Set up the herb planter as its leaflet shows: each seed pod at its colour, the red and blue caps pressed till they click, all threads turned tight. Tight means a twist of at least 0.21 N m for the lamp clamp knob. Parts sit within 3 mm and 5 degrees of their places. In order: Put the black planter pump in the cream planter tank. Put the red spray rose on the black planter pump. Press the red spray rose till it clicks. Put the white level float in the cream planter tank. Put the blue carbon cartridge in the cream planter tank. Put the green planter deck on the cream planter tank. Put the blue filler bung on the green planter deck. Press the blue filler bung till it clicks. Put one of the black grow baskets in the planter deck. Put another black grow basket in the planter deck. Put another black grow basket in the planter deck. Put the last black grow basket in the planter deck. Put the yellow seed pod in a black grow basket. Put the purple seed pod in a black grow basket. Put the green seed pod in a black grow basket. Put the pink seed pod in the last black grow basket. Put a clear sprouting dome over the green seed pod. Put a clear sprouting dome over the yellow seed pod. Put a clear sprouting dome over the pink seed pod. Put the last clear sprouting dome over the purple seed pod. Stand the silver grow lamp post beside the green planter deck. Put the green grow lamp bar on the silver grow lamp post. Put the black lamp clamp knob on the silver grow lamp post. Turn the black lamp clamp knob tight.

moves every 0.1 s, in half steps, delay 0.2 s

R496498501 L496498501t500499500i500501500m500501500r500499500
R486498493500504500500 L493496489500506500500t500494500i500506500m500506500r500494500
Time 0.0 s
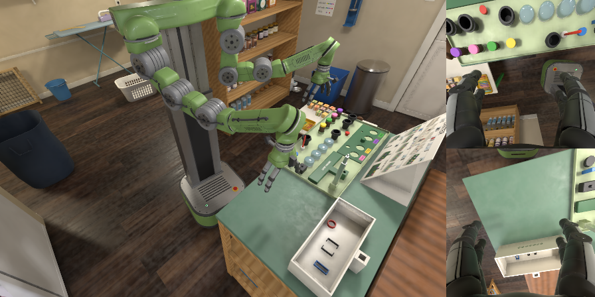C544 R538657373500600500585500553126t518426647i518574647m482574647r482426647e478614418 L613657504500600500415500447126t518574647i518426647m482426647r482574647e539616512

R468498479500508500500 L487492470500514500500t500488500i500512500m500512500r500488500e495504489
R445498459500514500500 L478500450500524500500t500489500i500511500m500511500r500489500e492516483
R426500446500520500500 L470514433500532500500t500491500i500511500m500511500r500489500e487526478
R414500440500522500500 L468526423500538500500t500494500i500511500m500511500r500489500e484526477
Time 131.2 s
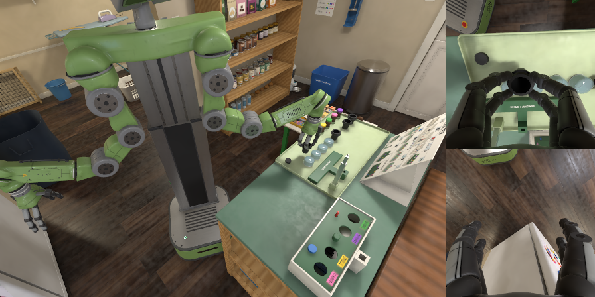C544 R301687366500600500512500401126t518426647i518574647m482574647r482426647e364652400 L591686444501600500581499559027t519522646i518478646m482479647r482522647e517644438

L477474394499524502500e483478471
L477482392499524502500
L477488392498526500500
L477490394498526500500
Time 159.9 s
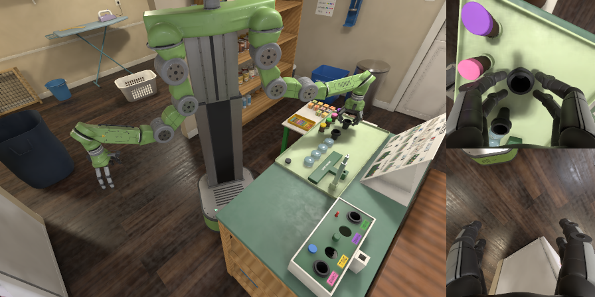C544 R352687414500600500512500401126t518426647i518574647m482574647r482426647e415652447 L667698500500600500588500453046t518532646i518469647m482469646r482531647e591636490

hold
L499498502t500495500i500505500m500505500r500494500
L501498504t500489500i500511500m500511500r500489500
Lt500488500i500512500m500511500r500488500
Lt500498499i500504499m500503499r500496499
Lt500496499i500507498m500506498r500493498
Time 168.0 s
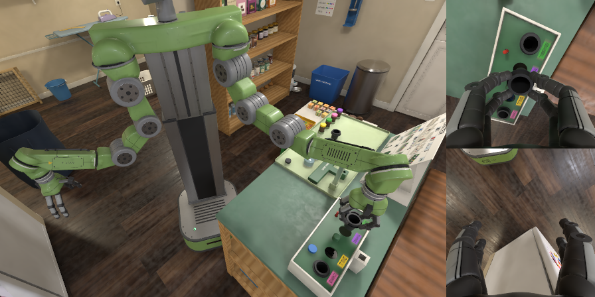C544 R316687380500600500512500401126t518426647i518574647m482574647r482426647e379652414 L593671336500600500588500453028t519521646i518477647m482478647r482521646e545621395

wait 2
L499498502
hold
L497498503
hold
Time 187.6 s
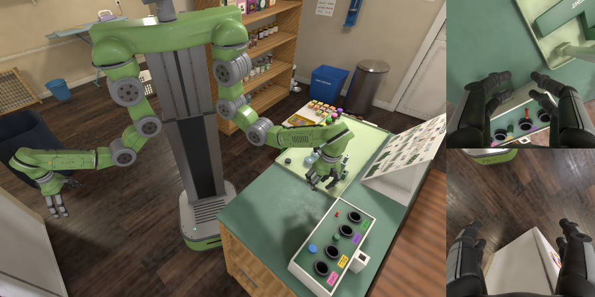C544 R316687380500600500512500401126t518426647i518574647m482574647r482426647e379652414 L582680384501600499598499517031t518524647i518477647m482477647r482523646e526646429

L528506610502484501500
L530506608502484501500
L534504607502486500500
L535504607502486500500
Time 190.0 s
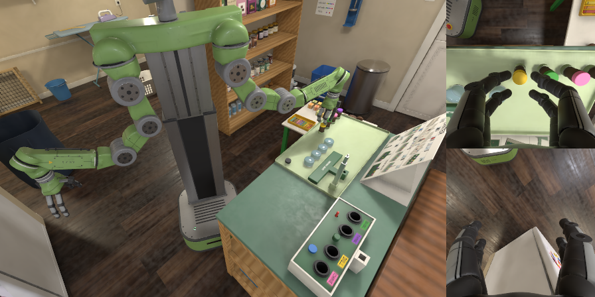C544 R316687380500600500512500401126t518426647i518574647m482574647r482426647e379652414 L630689494500600500575500566031t518524647i518477647m482477647r482523646e558637469

hold
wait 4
L497498497
hold
hold
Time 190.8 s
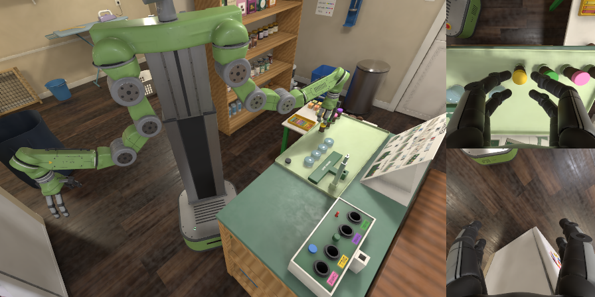C544 R316687380500600500512500401126t518426647i518574647m482574647r482426647e379652414 L630689494500600500575500566031t518524647i518477647m482477647r482523646e558637469

hold
L498508499
L496516499
L496524499
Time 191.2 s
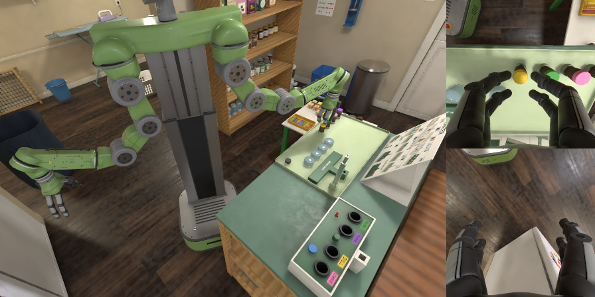C544 R316687380500600500512500401126t518426647i518574647m482574647r482426647e379652414 L630689494500600500575500566031t518524647i518477647m482477647r482523646e558638468

L498526500
L500524500
L500520500
hold
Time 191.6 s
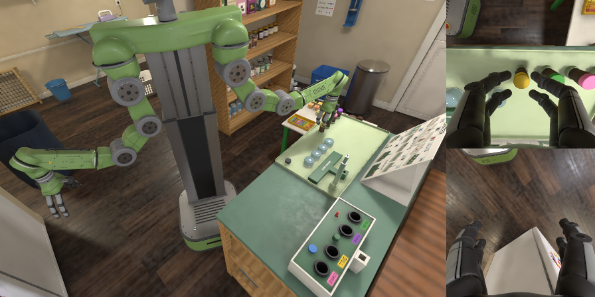C544 R316687380500600500512500401126t518426647i518574647m482574647r482426647e379652414 L629695494500600500575500566031t518524647i518477647m482477647r482523646e557640468

L498502500
hold
hold
hold
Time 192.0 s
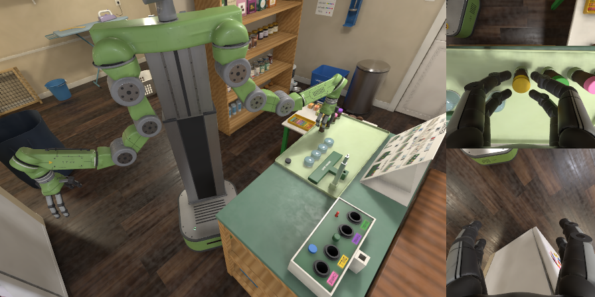C544 R316687380500600500512500401126t518426647i518574647m482574647r482426647e379652414 L629696494500600500575500566031t518524647i518477647m482477647r482523646e557640468

Lt500494500i500505500m500505500r500495500
hold
Lt500494500i500505500m500505500r500495500
Lt500494500i500505500m500505500r500495500
Lt500494500i500505500m500505500r500495500
Lt500494500i500505500m500505500r500495500
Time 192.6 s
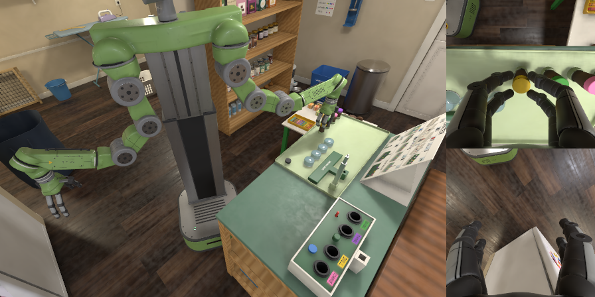C544 R316687380500600500512500401126t518426647i518574647m482574647r482426647e379652414 L629696494500600500575500566019t518517647i518482647m482481647r482518646e557640468

Li500505500m500505500r500495500
Lt500499500i500502500m500502500r500498500
Lt500496498i500505498m500505498r500496498
Lm500504498
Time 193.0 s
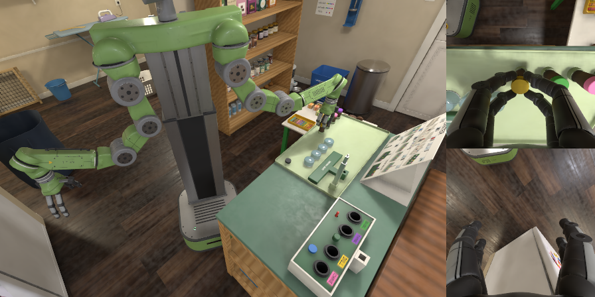C544 R316687380500600500512500401126t518426647i518574647m482574647r482426647e379652414 L629696494500600500575500566009t518512647i518487647m482487647r482513647e557640468

Lt500495498i500505498m500505498r500495498
Lr500496499
hold
hold
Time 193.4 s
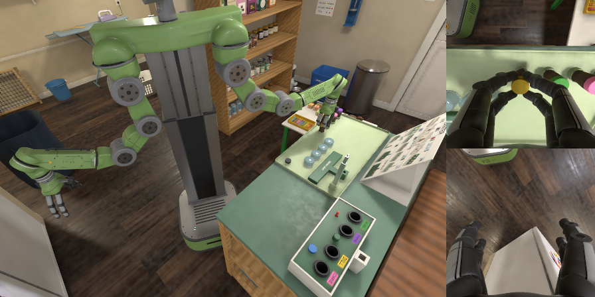C544 R316687380500600500512500401126t518426647i518574647m482574647r482426647e379652414 L629696494500600500575500566006t519510646i518488646m482488646r482512646e557640468

hold
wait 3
L498476499
L497452495
L487438472500498500500
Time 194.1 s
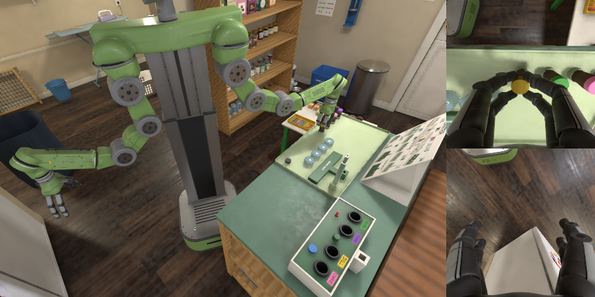C544 R316687380500600500512500401126t518426647i518574647m482574647r482426647e379652414 L629695493500600500575500566006t519510646i518488646m482488646r482511646e557640468

L475436446t500496499i500506498m500505498
L465450422498496500500m500506498r500496499
L459470405t500495498
L457482397499498502500i500506498r500495498
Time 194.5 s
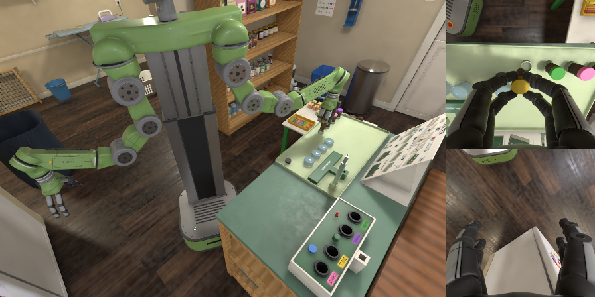C544 R316687380500600500512500401126t518426647i518574647m482574647r482426647e379652414 L625682483501600500574499568006t519510647i518488646m482488646r482511646e553640463

L457486397500498502500
L457488397499496502500
L455488398499496502500
L455488398
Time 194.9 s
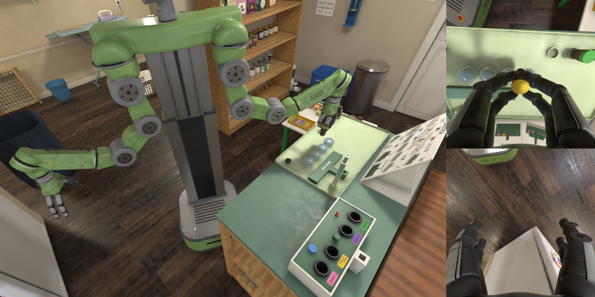C544 R316687380500600500512500401126t518426647i518574647m482574647r482426647e379652414 L616679461501600500572499569005t519509646i518488646m482488646r482511646e543643453

L455488398499498502500
L457490397499496502500
L459490397
L459488397499498502500
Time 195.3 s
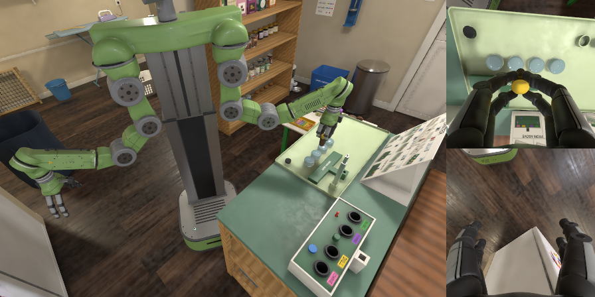C544 R316687380500600500512500401126t518426647i518574647m482574647r482426647e379652414 L606676439501600501570499571005t519509646i518488646m482488646r482511646e535642445

L461488396499498502500
L463488396499496502500
L463488396
L465488397498498500500
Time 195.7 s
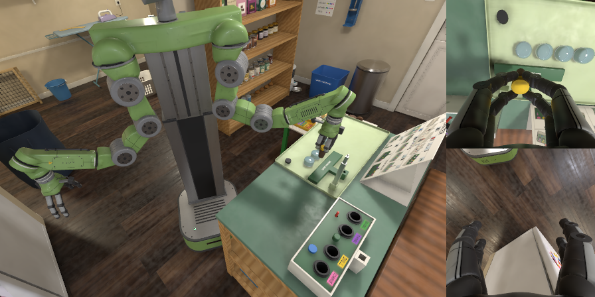C544 R316687380500600500512500401126t518426647i518574647m482574647r482426647e379652414 L599674419501600501569499572005t519509646i518488646m482488646r482511646e530639439

L467486397498498500500
L469486396498496500500
L471486396
L473488395498498500500
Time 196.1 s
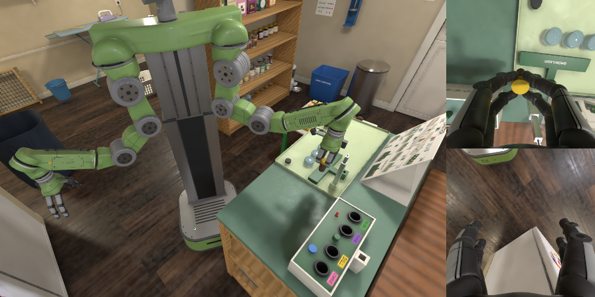C544 R316687380500600500512500401126t518426647i518574647m482574647r482426647e379652414 L591671393500600501567499574005t519509646i518488646m482488646r482511646e530636430

L473486395498498500500
L475486395498496500500
L477486394
L477486394496498501500
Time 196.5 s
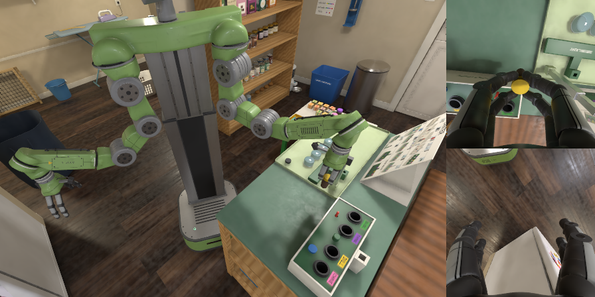C544 R316687380500600500512500401126t518426647i518574647m482574647r482426647e379652414 L585668370500600501566499575005t519509646i518488646m482488646r482511646e533633418

L477486394496498499500
L477486394498496499500
L477484394
L477486394498498500500
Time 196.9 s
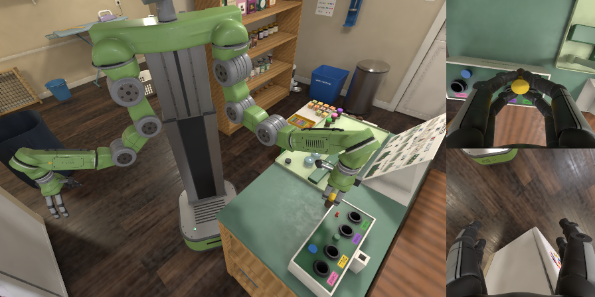C544 R316687380500600500512500401126t518426647i518574647m482574647r482426647e379652414 L580666346500600501564499577005t519509646i518488646m482488646r482511646e536630403

L478492396496498499500
L480508408496496499500t499495498i501506498m501506498r501496499
L484526424
L491534455
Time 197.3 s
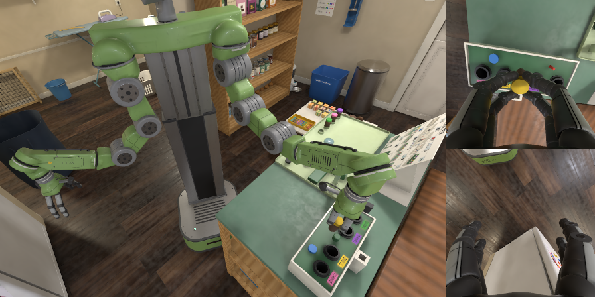C544 R316687380500600500512500401126t518426647i518574647m482574647r482426647e379652414 L575664326500600501563499578005t519509646i518488646m482488646r482511646e538624387

L498534484i501506498m501506498r501495498
L500522500
hold
Li501506498m501506498r501496498
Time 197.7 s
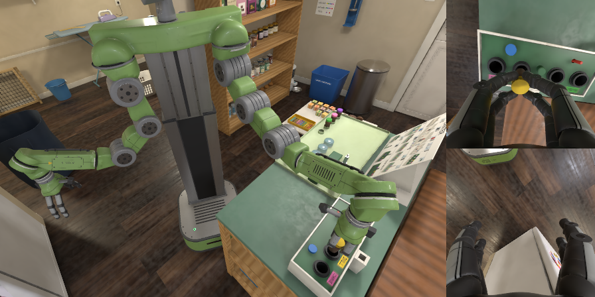C544 R316687380500600500512500401126t518426647i518574647m482574647r482426647e379652414 L574672317500600501562500578005t519509646i518489646m482488646r482511646e537623383

Lt499497499i501504499m501504499r501497499
Li501504499m501504499r501498500
Li501504498m501504498r501497499
Li501504498m501504498r501497499
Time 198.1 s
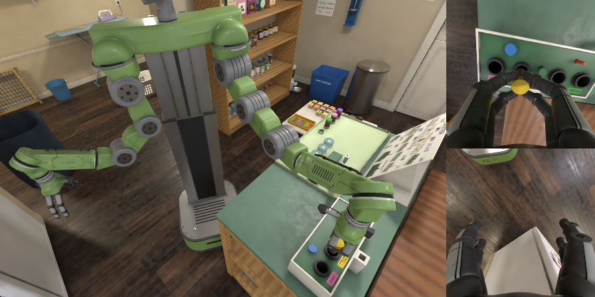C544 R316687380500600500512500401126t518426647i518574647m482574647r482426647e379652414 L574672317500600500562500578005t518510647i518488646m482488646r482511646e537623384

Li501504498m501504498r501497498
Li501504499m501504499r501497499
hold
hold
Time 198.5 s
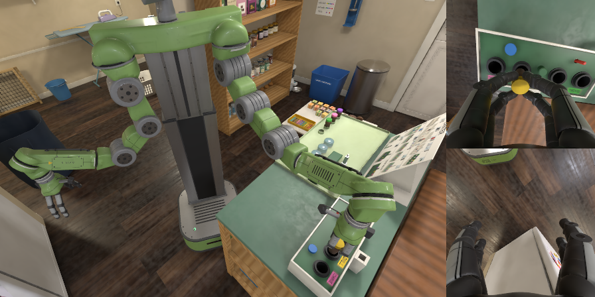C544 R316687380500600500512500401126t518426647i518574647m482574647r482426647e379652414 L574672317500600500562500578005t518510647i518489646m482488646r482511646e537624384

Li501504498m501504498r501497499
L501498504i501504498m501504498r501497499
L501498506i501504498m501504498r501497499
Li501504499m501504499r501497499
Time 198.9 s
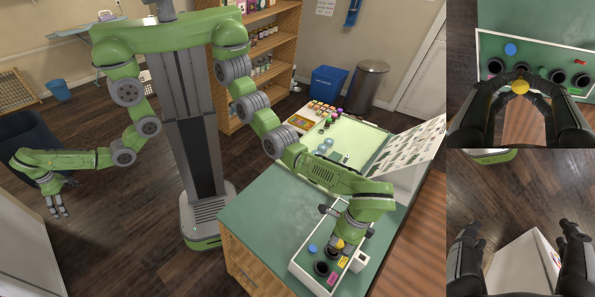C544 R316687380500600500512500401126t518426647i518574647m482574647r482426647e379652414 L574672317500600500562500578005t518510647i518489646m482488646r482511646e537624384

hold
hold
L501508504
L503518503i501504498m501504498r501497499
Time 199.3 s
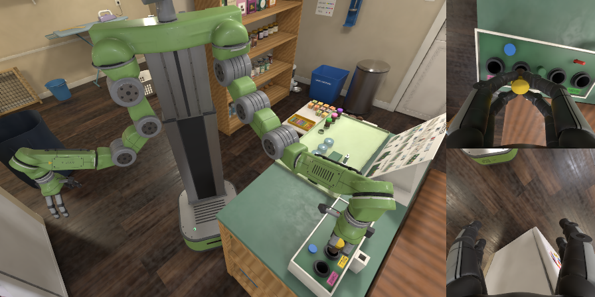C544 R316687380500600500512500401126t518426647i518574647m482574647r482426647e379652414 L574672318500600500562500578005t518510647i518488646m482488646r482511646e537624384

L503526503i501504498m501504498r501497499
L501532504i501504498m501504498r501497499
L499544504t500496498i501504499m501504499r501497499
L500552502
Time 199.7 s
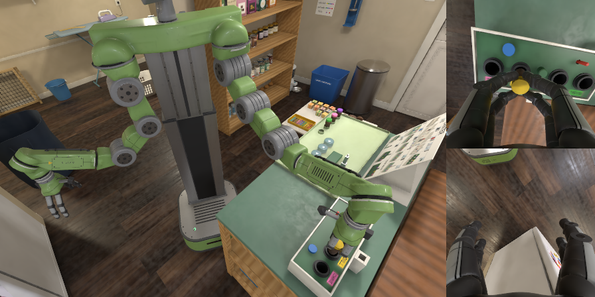C544 R316687380500600500512500401126t518426647i518574647m482574647r482426647e379652414 L574676318500600500562500578005t518510647i518489646m482488646r482511646e537625384

L500542502
L500528502i501505498m501505498r501496498
Lt499496498i501505498m501505498r501496498
L499504504i501505498m501505498r501496498
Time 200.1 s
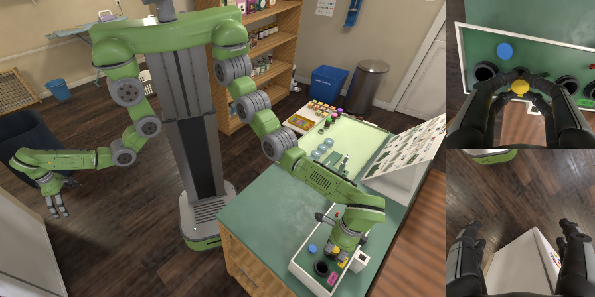C544 R316687380500600500512500401126t518426647i518574647m482574647r482426647e379652414 L574687318500600500562500578005t519509646i518489646m482488646r482511646e537627385

Li501505498m501506498r501496499
Lt500495499i501505498m501506498r501496499
Lt500497499i501504499m501504499r501497499
L499502504t500499500i500501500m500501500r500499500
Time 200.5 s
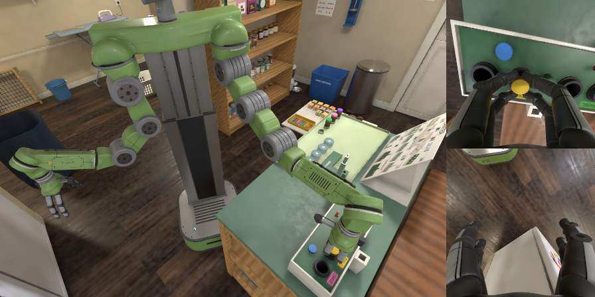C544 R316687380500600500512500401126t518426647i518574647m482574647r482426647e379652414 L574687318500600500562500578004t518509646i518489646m482488646r482511646e537627385

L499500502t500501500i500499500m500499500r500501500
Lt500502500i500499500m500499500
Lt500502500i500498500m500498500r500502500
Lt500503500i500497500m500497500r500503500
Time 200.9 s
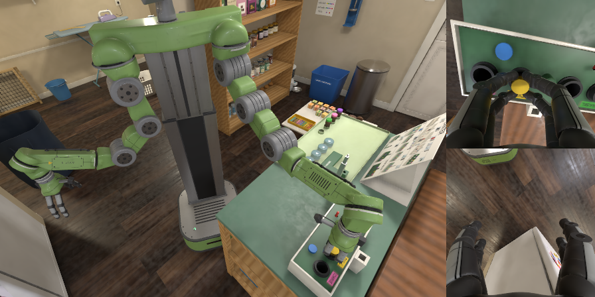C544 R316687380500600500512500401126t518426647i518574647m482574647r482426647e379652414 L574687318500600500562500578006t519510646i518488646m482487646r482512646e537627385

Lt499508500i500493500m500493500r500507500
Lt499514500i500487500m500487500r500513500
Lt500515500i500487500m500486500r500514500
Lt500507500i500488500r500512500
